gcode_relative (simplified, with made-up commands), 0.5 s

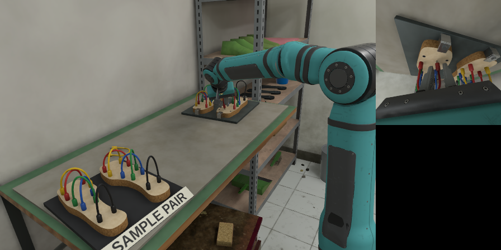R 637 -381 69, 17 -56 -81, 85 50 -16, 22. Camera 47 670 490, 56 -73 -39, -81 -58 -6

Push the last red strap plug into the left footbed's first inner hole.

G91 G1 X0.0 Y-0.6 Z0.1 A0.0 B0.0 C0.0 S0.1
